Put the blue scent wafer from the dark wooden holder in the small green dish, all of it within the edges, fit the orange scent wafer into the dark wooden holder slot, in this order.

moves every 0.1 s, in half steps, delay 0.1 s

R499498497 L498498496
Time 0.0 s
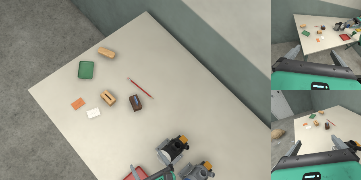C566 R530759287460548578589499546110e533802187 L372738360584552517525491404110e287761284

R499494497 L498494496
R497484498e502486501 L498484499e502486501
R497470498e500470500 L498470499e502472501
R497456498e502458501 L498456496e502460501
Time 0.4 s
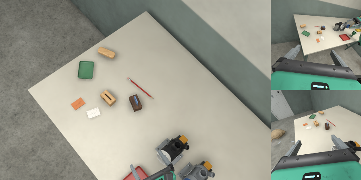C566 R530757287460548578589499546110e534801187 L372736360584552517525491404110e287760285

R499446497e506452506 L498448496e503454502
R499446497e506452506 L498446496e502452504
R499452497e503454502 L499452497e502454501
R497456498e500456500 L498458499e502458501
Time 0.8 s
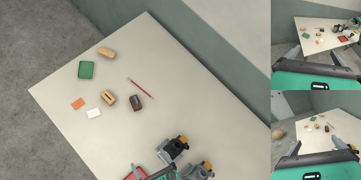C566 R531747287460548578589499546110e534792188 L372726360584552517525491404110e287750285

R497452498e502454501 L497454498e502456501
R498452499e502454501 L498454496e502456501
R499452497e502454501 L498452496e502456501
R498454496e500456500 L499454497e502456501
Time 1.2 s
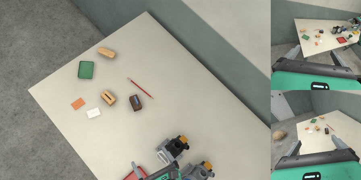C566 R530737287460548578589499546110e534783187 L372717360584552517525491404110e287741285

R498456496e500458500 L498458499e502458501
R498456499e502458501 L497458498e502460501
R498456499e502456501 L497456498e502458501
R497460498e498460499 L498460496e500460500
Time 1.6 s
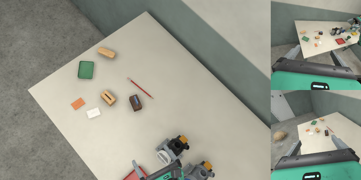C566 R530729287460548578589499546110e534774187 L372708360584552517525491404110e287732285

R498470496e493466496 L498470496e499468497
Re495482497 L498486496
hold
R498498499
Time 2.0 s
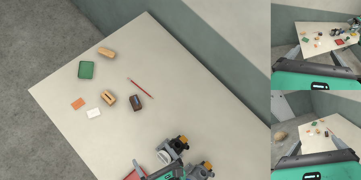C566 R530724287460548578589499546110e533767187 L372703360584552517525491404110e287726284

hold
hold
R493504508501500498496
R487514523503500495492
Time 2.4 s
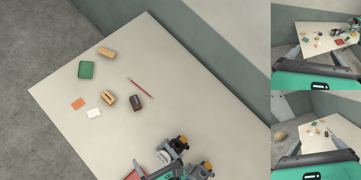C566 R530724288460548578589499546110e533767187 L372703360584552517525491404110e287726284

R484526541506502481500
R480536555510502466496
R480542564513502448500
R480544567516502431496
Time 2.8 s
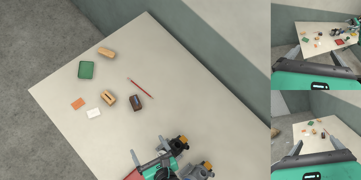C566 R527731297469550581588482545098e533768188 L372703360584552517525491404110e287726284

R481548570511500419500
R480550572504500412496
R481550574496498410500
R481550574488496411496
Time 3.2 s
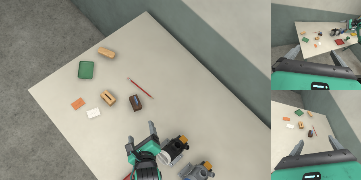C566 R524741313499555584563435543090e537764190 L372703360584552517525491404110e287726284

R483546566483496421500e562414581
R486542554479496435500e552414591
R489538549476496441496e541418599
R493536542472496448500e515456600
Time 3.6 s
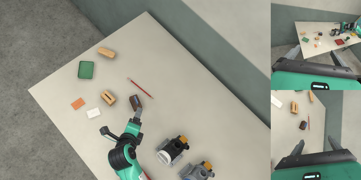C566 R520752327527558577521419554082e549747205 L372703360584552517525491404110e287726284

R493534540472496452500e488500599
R491536541470496455496
R489538544465494457500e466522600
R486542545459494459500e473492604
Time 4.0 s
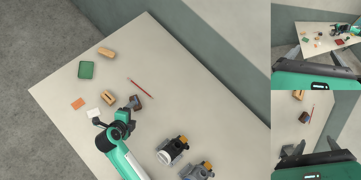C566 R519760336545561565492430571078e549744224 L372703360584552517525491404110e287726284

R488544546455492458496e475474605
R490552550446490458500e459488610
R489562556438488460496e440504613
R489566556440488468500e438500605
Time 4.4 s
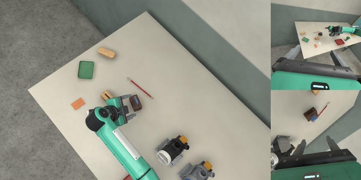C566 R517771347561565546470465589070e543742246 L372703360584552517525491404110e287726284

R495562550451490477496e448486588
R503564543468494487500e461482565
R512562536484496496496e473480547
R516552525494498499500e485480531
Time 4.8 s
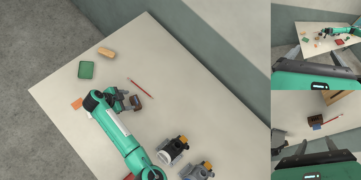C566 R517785358569566529462499592062e533740264 L372703360584552517525491404110e287726284

R513536514e492484518
R507518504e495494509
Re498498503
hold
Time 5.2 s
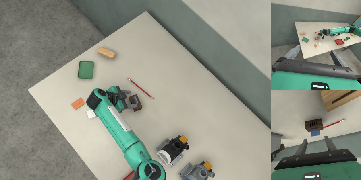C566 R519792361569567528461501592062e531737268 L372703360584552517525491404110e287726284

hold
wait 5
R498496496
hold
R498496496
